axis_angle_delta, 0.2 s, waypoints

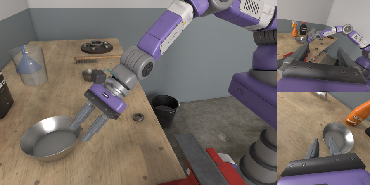R 734 4 71, 71 32 -63, 63 -69 36, 35. L 337 267 313, 50 -86 -7, -86 -50 13, 94. Camera 678 347 389, -21 -82 -53, -97 24 3

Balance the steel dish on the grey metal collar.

right position: 2.1 1.0 -2.0; rotation: 0.77 -0.13 -0.62 0.1
left position: 0.0 0.0 0.0
